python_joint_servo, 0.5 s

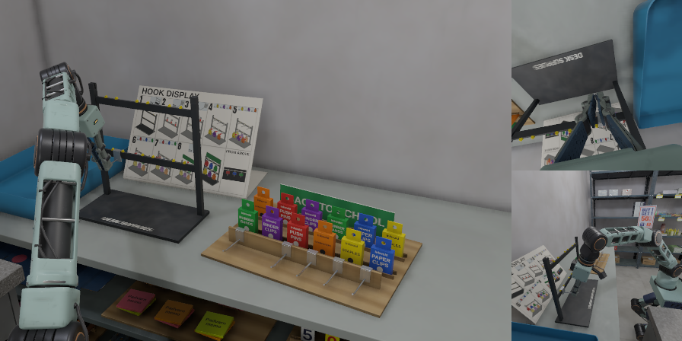R joints -29 42 23 47 -32 79 43, 611 370 151, 37 -3 -93, -5 100 -5, 7. Torso joints 191. Base. Camera -437 -622 780, 81 41 -43, 45 -89 -1
arm.servo_j([-0.501, 0.738, 0.396, 0.821, -0.555, 1.380, 0.752])
arm.gripper.move(0.007)
torso.move(0.191)
base.move(0.000, 0.000, 0.000)

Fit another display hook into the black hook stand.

arm.servo_j([-0.505, 0.735, 0.396, 0.810, -0.553, 1.395, 0.749])
arm.gripper.move(0.024)
